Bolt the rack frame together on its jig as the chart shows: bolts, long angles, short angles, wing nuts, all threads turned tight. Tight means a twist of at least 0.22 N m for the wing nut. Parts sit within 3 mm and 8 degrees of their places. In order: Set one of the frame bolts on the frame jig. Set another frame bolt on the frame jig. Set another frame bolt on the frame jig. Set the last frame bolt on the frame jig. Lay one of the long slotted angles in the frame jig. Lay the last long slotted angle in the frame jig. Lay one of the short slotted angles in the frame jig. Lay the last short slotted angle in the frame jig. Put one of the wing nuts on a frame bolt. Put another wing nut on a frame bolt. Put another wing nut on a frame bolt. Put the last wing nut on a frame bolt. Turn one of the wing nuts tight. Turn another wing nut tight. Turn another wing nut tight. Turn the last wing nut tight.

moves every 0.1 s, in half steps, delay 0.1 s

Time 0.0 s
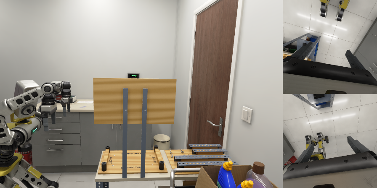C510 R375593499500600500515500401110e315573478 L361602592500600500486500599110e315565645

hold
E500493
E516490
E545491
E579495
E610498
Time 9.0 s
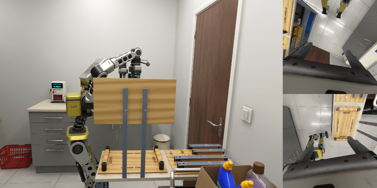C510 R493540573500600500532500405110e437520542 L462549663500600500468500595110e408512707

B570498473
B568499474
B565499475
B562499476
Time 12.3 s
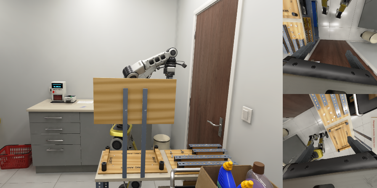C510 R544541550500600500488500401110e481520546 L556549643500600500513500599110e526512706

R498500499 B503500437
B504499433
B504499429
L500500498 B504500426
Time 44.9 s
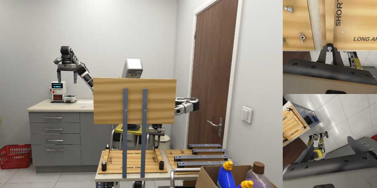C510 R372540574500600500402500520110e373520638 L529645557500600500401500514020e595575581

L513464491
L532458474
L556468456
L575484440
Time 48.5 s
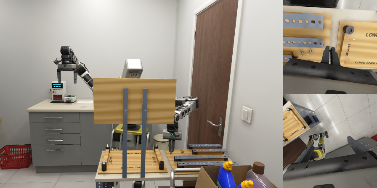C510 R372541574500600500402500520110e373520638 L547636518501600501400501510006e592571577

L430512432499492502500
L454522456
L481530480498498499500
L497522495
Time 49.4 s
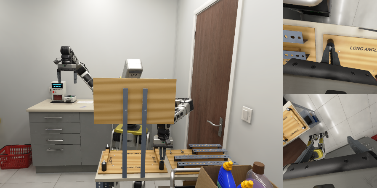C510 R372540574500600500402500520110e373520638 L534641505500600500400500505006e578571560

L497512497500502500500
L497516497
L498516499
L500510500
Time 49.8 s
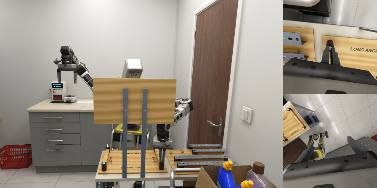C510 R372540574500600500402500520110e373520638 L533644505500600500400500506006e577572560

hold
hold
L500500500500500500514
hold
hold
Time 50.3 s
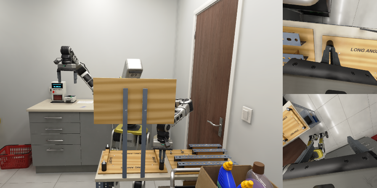C510 R372540574500600500402500520110e373520638 L533645505500600500400500506007e577572559

hold
L500498500
L502482501500498500500
L508468502500494500536e508484509
L531464509500476500500e523482523
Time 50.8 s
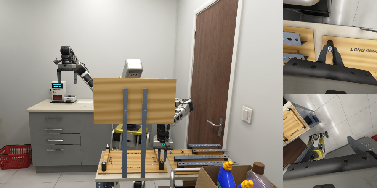C510 R372540574500600500402500520110e373520638 L533643505500600500400500505020e577572560

L558470517500458500500
L579484523500444500500
L587496525500436500500
L590500526500434500500
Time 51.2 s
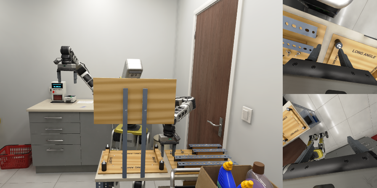C510 R372540574500600500402500520110e373520638 L544637508500600500403500477056e585570567

L590500526500434500500
L590500526502434501500
L588500525502436501500
L589500523501436498500
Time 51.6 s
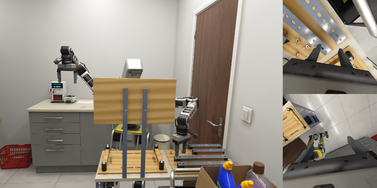C510 R372540574500600500402500520110e373520638 L564637514500600500426500433056e594573579

L590500526501434498500
L590500526500434500500
L588502525500436500500
L583506524500440500500
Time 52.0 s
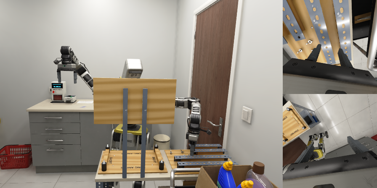C510 R372540574500600500402500520110e373520638 L584637519500600500467500406056e599576590

L571510520501448498500
L549520512501466498500
L524528505500482500500
L508520502
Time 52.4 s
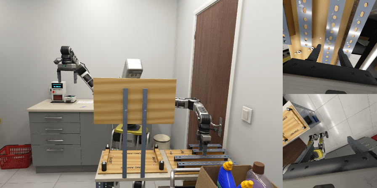C510 R372540574500600500402500520110e373520638 L599639524500600500505500400056e601578596

hold
L500500500
hold
L500502500
L499516502
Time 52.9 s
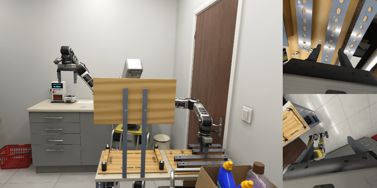C510 R372540574500600500402500520110e373520638 L600642524500600500507500400056e601578596

L498530501
L498536501
L500532500
L500520500500498500500
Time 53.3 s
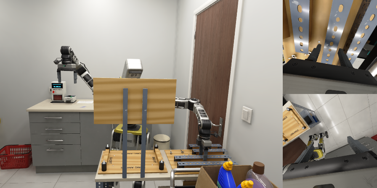C510 R372540574500600500402500520110e373520638 L600648524500600500507500400056e601578595

L500506500500498500460
L500500500500500500460
L500500500500500500460
L500500500500500500490
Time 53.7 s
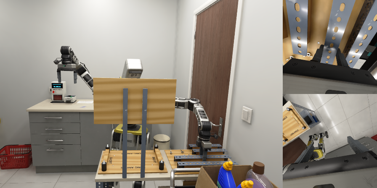C510 R372540574500600500402500520110e373520638 L600650524500600500508500400039e600578594

L500496500500500500490
L500482500500500500490
L498460499
L495432503500504500500
L486414506500512500500
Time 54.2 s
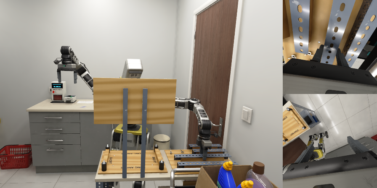C510 R372540574500600500402500520110e373520638 L600646524500600500508500400040e601578595

L458432517500532500500
L431464530500554500500
L419488537500564500500
L416496538502564501500
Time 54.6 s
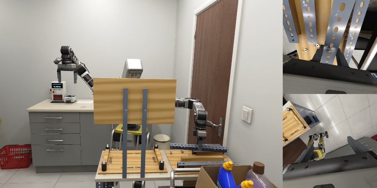C510 R372540574500600500402500520110e373520638 L591633528500600500484500401040e602578600

L416498538502564501500
Re500498500 L417498536499564502500e501508504
L416500532499564502500
L416498524500566500500
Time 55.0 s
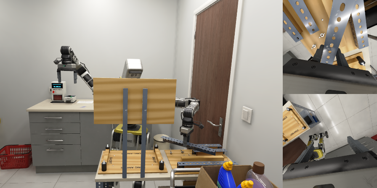C510 R372540574500600500402500520110e373520638 L573633536501600500439500421040e602579602

L418498518502566501500
L420498510502564501500
L420498504500564500500
L419498500500564500500
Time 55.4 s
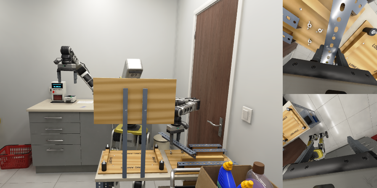C510 R372540574500600500402500520110e373520638 L555633540500600500408500460040e601577596

L420498496500564500500e473476436
L421496492500564500500e467472432
L420496488499564502500e460470430
L420498481499564502500
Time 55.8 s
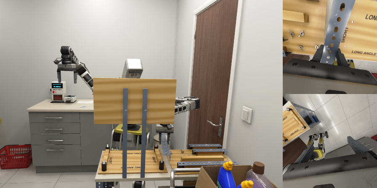C510 R372540574500600500402500520110e373520638 L538633539501600500400501509040e595572582

L420498473500564500500
L421498465500562500500
L419496456500562500500
L419496448498564499500
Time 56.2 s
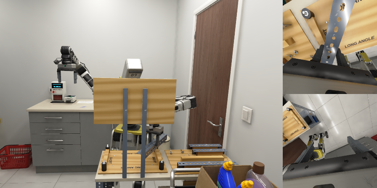C510 R372540574500600500402500520110e373520638 L520633534500600501416500555040e584567566

L418498443498564501500e420488440
L420498440499564502500
L423496434499564502500
L431496430498560499500
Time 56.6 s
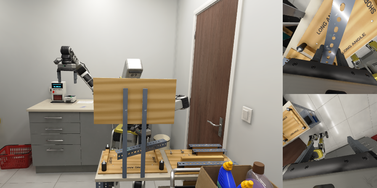C510 R372540574500600500402500520110e373520638 L502633522500600501453500588040e566565552

L454500422498548499500
L478508419498536501500
L496528441498520501500
L502544470
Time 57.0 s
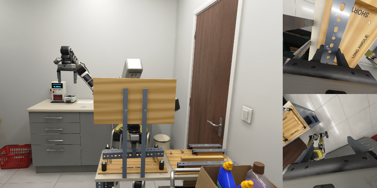C510 R372541574500600500402500520110e373520638 L491634506500600501489499599040e550568545

L505546489498500499500
L503536497
L502520501
hold
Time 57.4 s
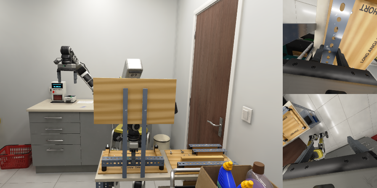C510 R372540574500600500402500520110e373520638 L491644502500600500493500600040e548573544

hold
hold
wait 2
L502496501
hold
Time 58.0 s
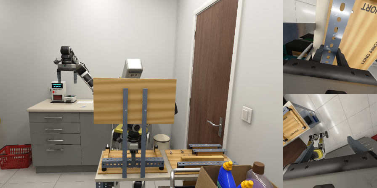C510 R372540574500600500402500520110e373520638 L491645502500600500492500600040e548574544

hold
hold
L500508500
L498516499
L500522500
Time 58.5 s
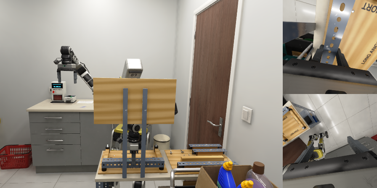C510 R372540574500600500402500520110e373520638 L491646502500600500492500600040e548574544

L500518500
L500510500
hold
hold
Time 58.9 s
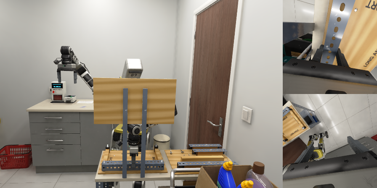C510 R372540574500600500402500520110e373520638 L491649502500600500492500600040e547576544

L500500500500500500514
hold
hold
hold
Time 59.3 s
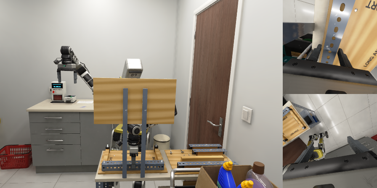C510 R372540574500600500402500520110e373520638 L491649502500600500492500600054e547576544

L500498500
L500482500
L503464505
L515446519e528464510
L532440534500500500503
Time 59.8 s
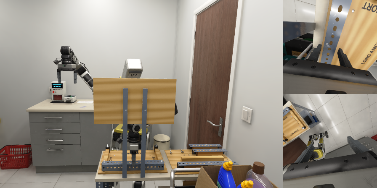C510 R372541574500600500402500520110e373520638 L492644502500600500492500600054e548574544

L565460542
L599486541
L618500523
L622502504
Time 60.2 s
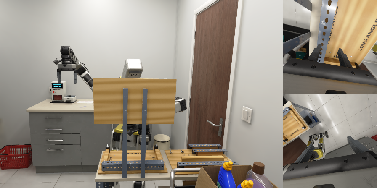C510 R372540574500600500402500520110e373520638 L508637511500600499492501600054e564569551

L623500493
L625500492
L625500492e555502553
L625500492
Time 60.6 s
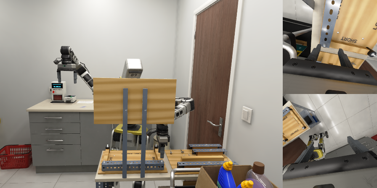C510 R372540574500600500402500520110e373520638 L536637510500600500492500600057e580571562

L623500492
L623500492
L623500492
L623500492
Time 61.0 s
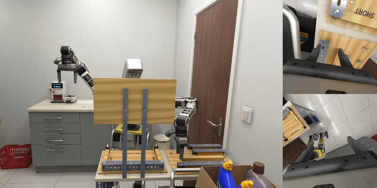C510 R372540574500600500402500520110e373520638 L563637508500600500492500600057e590572573

L625500492
L623500492
L614504493
L598510493e494498492
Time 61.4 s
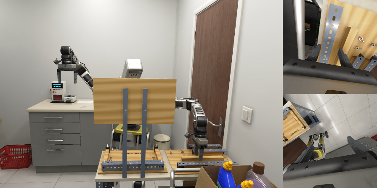C510 R372540574500600500402500520110e373520638 L590637506500600500492500600057e593574578

L564520493
L530528496
L509522498
hold
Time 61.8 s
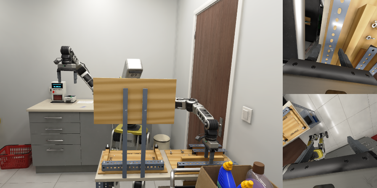C510 R372540574500600500402500520110e373520638 L602642505500600500492500600057e592575576

hold
hold
hold
L498514501
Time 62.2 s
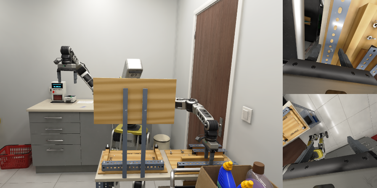C510 R372540574500600500402500520110e373520638 L602642505500600500492500600057e592575576

L498530501
L498538501
L498534499
L499520502
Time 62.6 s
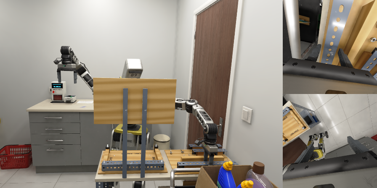C510 R372540574500600500402500520110e373520638 L601648505500600500492500600057e591577575

hold
L500500500
hold
L500500500500500500460
L500500500500500500460
L500500500500500500460
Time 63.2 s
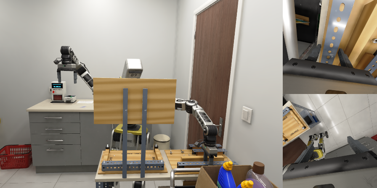C510 R372540574500600500402500520110e373520638 L601650506500600500492500600057e591577575

hold
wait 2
L500500500500500500460
L500500500500500500490
L500490500500500500490
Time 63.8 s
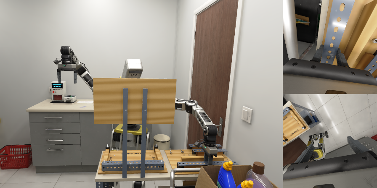C510 R372540574500600500402500520110e373520638 L601650505500600500492500600040e591577575

L500472500500500500490
L496442501
L489414503
L467418513
